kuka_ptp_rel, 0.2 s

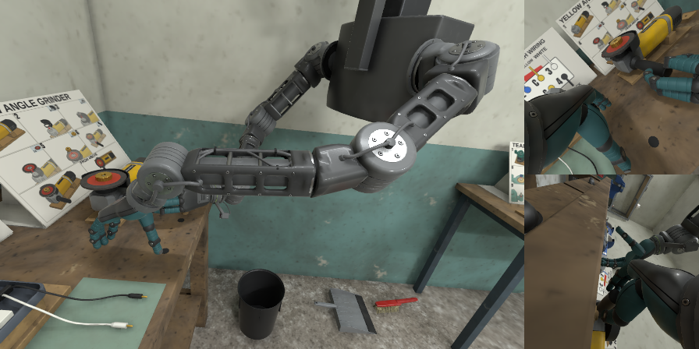R joints 39 13 -78 68 -69 -54 48, 662 -26 57, 89 -45 -12, 46 83 32, 37, tips 15 21 124, 25 72 125, 7 74 125, -10 40 62. L joints 58 15 -54 48 61 -51 -19, 720 112 52, 0 1 -100, -78 62 1, 96, tips 15 12 123, 21 -106 124, 4 -106 125, -13 -107 122. Torso joints 452. Base. Camera 679 575 427, -43 -80 -43, -90 43 10

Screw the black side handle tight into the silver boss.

R: PTP_REL {A1 2.33, A2 2.29, A3 -0.04, A4 5.76, A5 17.93, A6 3.94, A7 -27.53}
R: GRIP(33.9)
R: SET_index({index_x -0.2, index_y -1.0, index_z -0.2})
R: SET_ring({ring_x -0.8, ring_y 0.2, ring_z 1.3})
L: PTP_REL {A1 -0.06, A2 0.03, A3 -0.02, A4 0.09, A5 -0.03, A6 0.01, A7 0.06}
